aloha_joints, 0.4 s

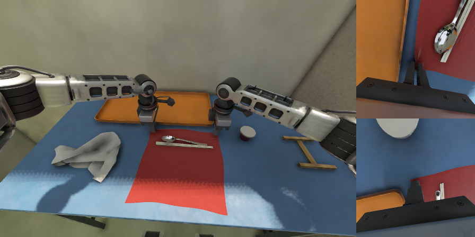R joints 66 29 -75 83 70 -91 -38, 489 -141 21, -3 0 -100, -100 3 3, 0. L joints 85 27 -104 79 -90 74 -39, 498 129 20, -3 0 -100, -100 2 3, 8. Torso joints 390. Base. Camera 122 4 466, 70 3 -71, 4 -100 0
[1.476, 0.468, -1.812, 1.383, -1.579, 1.289, -0.672, 0.07, 1.152, 0.513, -1.317, 1.442, 1.224, -1.582, -0.659, 0.00, 0.390, 0.000, 0.000, 0.000]

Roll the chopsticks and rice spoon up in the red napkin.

[1.481, 0.469, -1.808, 1.384, -1.575, 1.296, -0.659, 0.07, 1.158, 0.515, -1.315, 1.448, 1.228, -1.588, -0.671, 0.00, 0.391, 0.000, 0.000, 0.000]
